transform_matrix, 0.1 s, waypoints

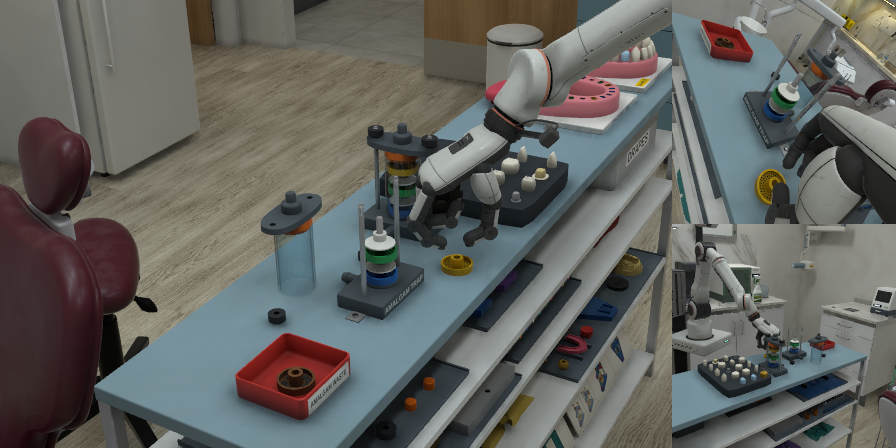R 589 -75 37, -2 6 -100, 97 23 -1, 11, tips 24 44 155, 25 90 157, 9 61 105, -14 57 94, -30 55 84. Base. Camera 558 1311 802, 14 -88 -46, -99 -13 -5
matrix: -0.226 0.974 -0.020 0.589 0.972 0.227 0.058 -0.075 0.061 -0.006 -0.998 0.037; gripper: 0.011; thumb: 0.024 0.044 0.155; index: 0.025 0.090 0.157; middle: 0.009 0.061 0.105; ring: -0.014 0.057 0.094; little: -0.030 0.055 0.084
base: 0.000 0.000 0.000

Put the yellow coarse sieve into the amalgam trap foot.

matrix: -0.223 0.975 -0.017 0.589 0.973 0.224 0.052 -0.075 0.055 -0.005 -0.998 0.030; thumb: 0.025 0.043 0.155; index: 0.025 0.089 0.157; middle: 0.009 0.062 0.105
